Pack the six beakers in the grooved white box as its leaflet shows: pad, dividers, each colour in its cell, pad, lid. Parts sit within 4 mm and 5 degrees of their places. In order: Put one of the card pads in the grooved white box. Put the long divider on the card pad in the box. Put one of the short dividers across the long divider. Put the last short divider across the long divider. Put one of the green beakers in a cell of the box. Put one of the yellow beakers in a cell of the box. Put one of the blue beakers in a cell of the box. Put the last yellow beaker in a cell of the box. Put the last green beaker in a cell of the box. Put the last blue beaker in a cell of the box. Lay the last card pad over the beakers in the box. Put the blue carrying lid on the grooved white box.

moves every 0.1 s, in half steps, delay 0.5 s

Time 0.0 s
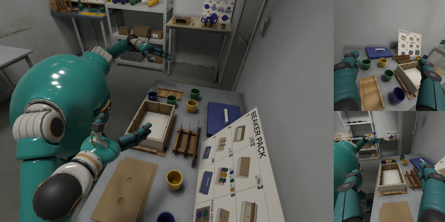C542 R470588337527519594596502472126t500425646i512574647m488574647e421643273 L494598471573514433435480426126t500575645i512426647m488426647e392631530

hold
R500494500 L500494500e494484503
R497482501e512490508 L500482500e496478503
R497466501499500497500e518478514 L497466501501500498500e510488498
R497454501e516464513 L497452501e521494495
R497442501e516452508 L497442501499500497500e527486496
R498446499500500500500e512452508 L498446499e523480499
R500454500e504458509 L500454500e517476498
R499458502e498460512 L500458500e513476496
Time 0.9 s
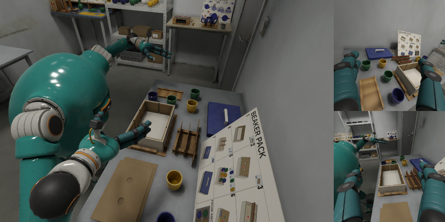C542 R470584337528519594596502472126t500425646i512574647m488574647e423641274 L494594471573513433435481426126t500575645i512426647m488426647e393628530

R497458501499500497500e495458513 L497456501e512474495
R498458499e493458514 L497458501500500500500e509472496
R500460500500500500500e493458514 L500460500e509472496
R502464501e490458515 L500464500e511472497
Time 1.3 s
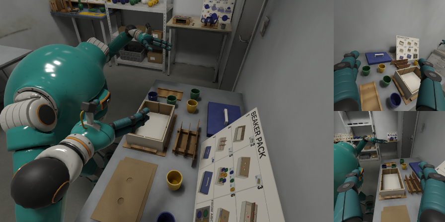C542 R469572337528519594596501472126t500425646i512574647m488574647e425630276 L494582471573512433435481426126t500575645i512426647m488426647e398624530

R504474500500500504500e485464517 L503474499501500503500e507476495
R505488498e481474519 L505488498e505482491
R507504499500500504500e485490512 L507504499500500504500e502494492
Le501500498
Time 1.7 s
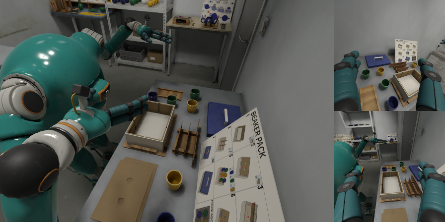C542 R469562337528519594596500472126t500425646i512574647m488574647e424621279 L493573471573511432435481427126t500575645i512426647m488426647e401618528

hold
hold
hold
B500501499
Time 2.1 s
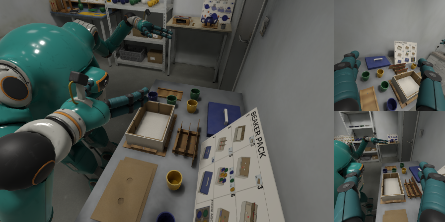C542 R470559337527519594596502472126t500425646i512574647m488574647e421615282 L494570470572513432435480427126t500575645i512426647m488426647e402615527

B499503496
B498508490
B496514482
B495519476
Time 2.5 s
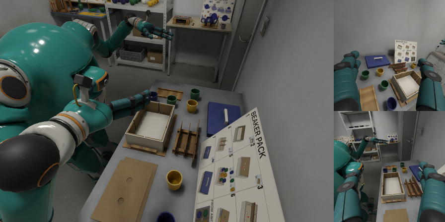C542 R470560337527519594596503472126t500425646i512574647m488574647e421616282 L495570470572513432435479427126t500575645i512426647m488426647e402615527

B494524470
L499500502 B493528465
B492531461
B491534458
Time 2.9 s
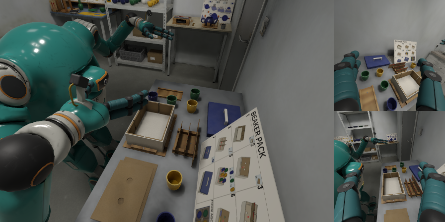C542 R468560337530519594595503469126t500425646i512574647m488574647e417616285 L496570470570514430433480429126t500575645i512426647m488426647e405615530

B491535456
B491536454
B491536454
B491536455
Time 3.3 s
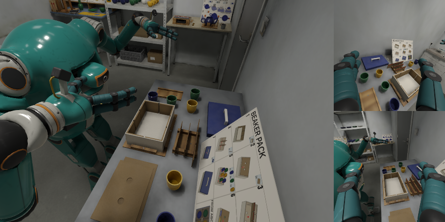C542 R460560342539519590591503459126t500425646i512574647m488574647e404616295 L501570472563514423426480436126t500575645i512426647m488426647e417615540

B492535456
B492533459
B493529463
B494525467
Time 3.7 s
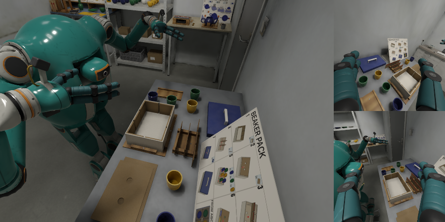C542 R449559350551519584585503447126t500425646i512574647m488574647e387616311 L508570473552513415418480447126t500575645i512426647m488426647e434615552

B494521472
B495517479
B497512485
B498507492
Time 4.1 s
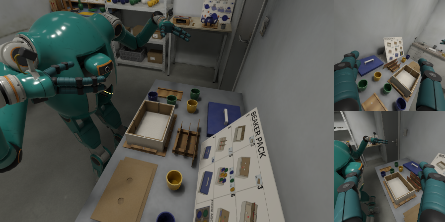C542 R441559359561519576578503437126t500425646i512574647m488574647e375616327 L515570473541513410412480457126t500575645i512426647m488426647e451615560

hold
hold
hold
hold
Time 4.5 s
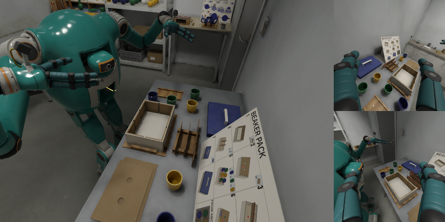C542 R437559364567519572573503432126t500425646i512574647m488574647e369616336 L519570472534513407409480464126t500575645i512426647m488426647e461615564

hold
hold
hold
hold
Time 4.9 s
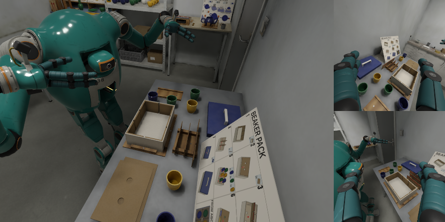C542 R437559363567519572573503432126t500425646i512574647m488574647e368616337 L519570472534513407409480464126t500575645i512426647m488426647e462615564

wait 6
R506516492497502505500t500507500i500493500m500493500
R514536482494506512500t500512500i500488500m500488500
R524556472492510520500t500511500i500489500m500489500
R530572464488514528500t500509499i500490499m500490499
R534580461486516531500t500507500i500489500m500489500
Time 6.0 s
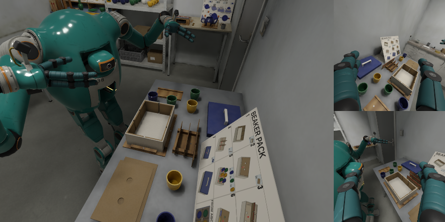C542 R437559364567519572573503432126t500425646i512574647m488574647e368616337 L519570472534513407409480464126t500575645i512426647m488426647e462615564

R534582459484516530500t500506500i500489500m500489500
R534584457485518528500t500506500i500488500m500488500
R534584457485520528500t500506499i500489496m500489496
R534584459485520528500t500507499i500489491m500489491
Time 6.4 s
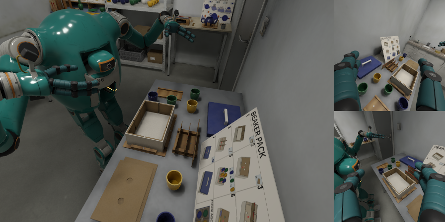C542 R441569359568530567569507428107t500437646i512561647m488561647e365615337 L519570472534513407409480464126t500575645i512426647m488426647e462615564

R536584460484520528500t500508500i500492492m500492492
R536584460484520528500t500509497i500495493m500495493e512494495
R535584458484522528500t500510493i500497495m500497495e517496498
R535584458483524525500t500509489i500498496m500498496e520498497
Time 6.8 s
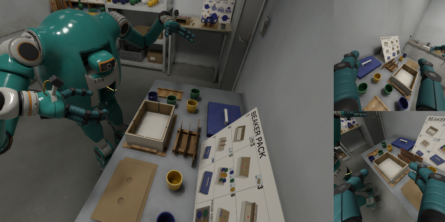C542 R448587349566552554556513418085t500445646i512547647m488547647e362613335 L519570472534513407409480464126t500575645i512426647m488426647e462615564

R536584460483524525500t500505493e521498498
R536586460483524525500t500503495e528500499
R536582460482524522500t500502501i500498500m500498500e533502501
R535586462482524522500t500505502i500495499m500495499e538506504
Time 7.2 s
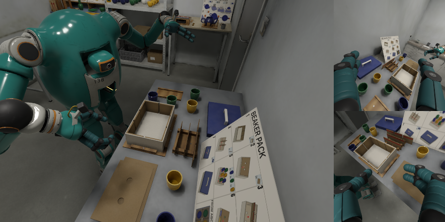C542 R456607340560570538541514410063t500456644i512536637m488536637e364611334 L519570472534513407409480464126t500575645i512426647m488426647e462615564

R538584461480524521500t500500499i500501500m500501500e544506507
R534580464481524519500t500499497i500502500m500502500e545508510
R530578468484522519500e542510510
R520560479486516513500e530510511
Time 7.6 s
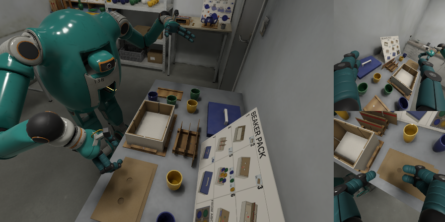C542 R464625330551584518522508403054t500464634i512534634m488534634e370611334 L519570472534513407409480464126t500575645i512426647m488426647e462615564

R511540488490512506500
R505520496495506502500
hold
hold
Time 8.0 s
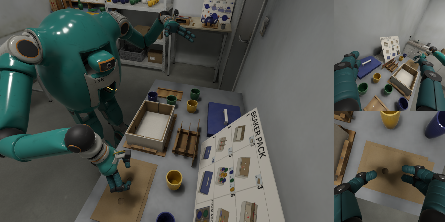C542 R471644321538592499503497400052t500465633i512534634m488534634e380613336 L519570472534513407409480464126t500575645i512426647m488426647e462615564

hold
hold
R488504496500502500500
R477510493500504500500
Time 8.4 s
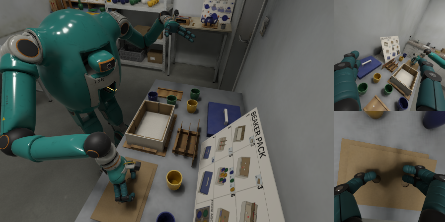C542 R474652318533594491497492400053t500464633i512534634m488534634e382614337 L519570472534513407409480464126t500575645i512426647m488426647e462615564

R477518493500504500500
R484526496498504499500
R492526498
R497520501
R498514499
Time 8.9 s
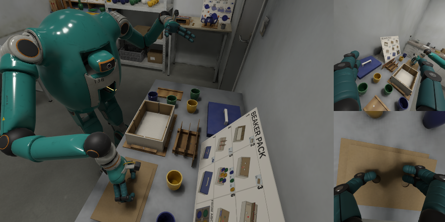C542 R472652318533594490496491400053t500464633i512534634m488534634e380614337 L519570472534513407409480464126t500575645i512426647m488426647e462615564

hold
Rt500499502
hold
Rt500503499i500496497m500496497
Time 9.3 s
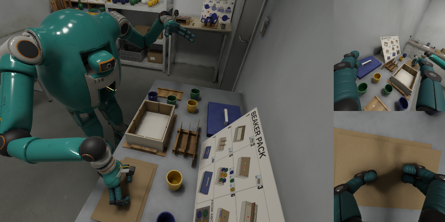C542 R469656317534593489493491401053t500465632i512534634m488534634e377616338 L519570472534513407409480464126t500575645i512426647m488426647e462615564

Rt500511499i500489497m500489497
R499510497499500502500t500502500i500498500m500498500
Rt500502501i500500501m500498501
R498508499t500502500m500497500
Rt500503498i500500497m500496497
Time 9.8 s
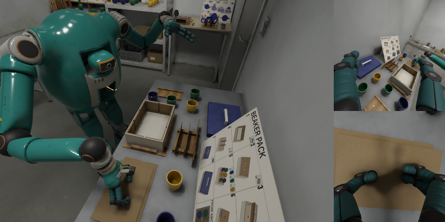C542 R469657317534594490493491401051t500466631i512533633m488534633e377616338 L519570472534513407409480464126t500575645i512426647m488426647e462615564

hold
R498506499
R498504499t500506498i500497499m500493498
R498502499
R498500499
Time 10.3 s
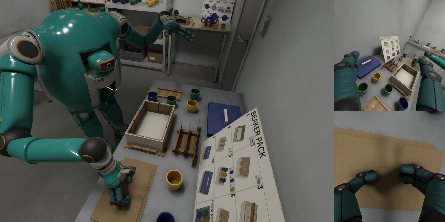C542 R469657317533594489493491401046t500468630i512530632m488533632e378616338 L519570472534513407409480464126t500575645i512426647m488426647e462615564

R500498500t500507498i500498500m500491498
R500494500
R500478500
R503458504
R506436519e515486492
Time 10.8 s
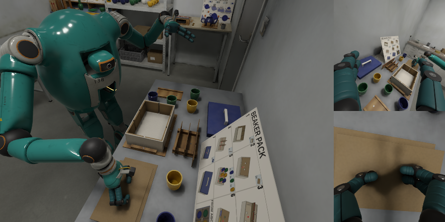C542 R469657317533594490493491401045t500468629i512527629m488533631e377616338 L519570472534513407409480464126t500575645i512426647m488426647e462615564

R509424539501500503500e524486492
R512426560e531486496
R516432574e536484496
R520440584e537470490
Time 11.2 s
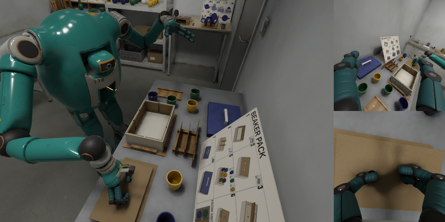C542 R469653317533594489493491401044t500469630i512526629m488533631e378614336 L519570472534513407409480464126t500575645i512426647m488426647e462615564

R520452591501500503500e539458482
R521460594e544456484
R521470599e548454489
R519478602e551450493
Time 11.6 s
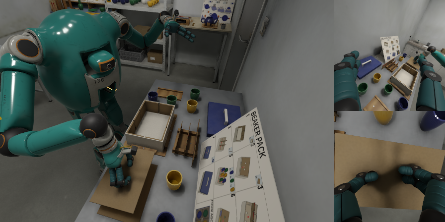C542 R472636329533594489493491401044t500469630i512526629m488534631e384611335 L519570472534513407409480464126t500575645i512426647m488426647e462615564

R519488602502500501500e557458503
R521502603503498504500e562470514
R521512603e565490527
R519516598e563496530
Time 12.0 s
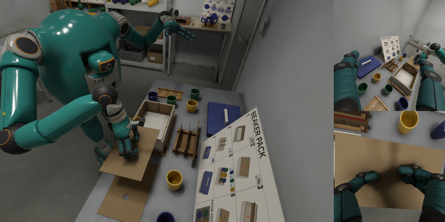C542 R476628350531594489493491401044t500469630i512526629m488534631e393601332 L519570472534513407409480464126t500575645i512426647m488426647e462615564

R516522587502500501500e555494528
R512520560
R508522533
R502516514
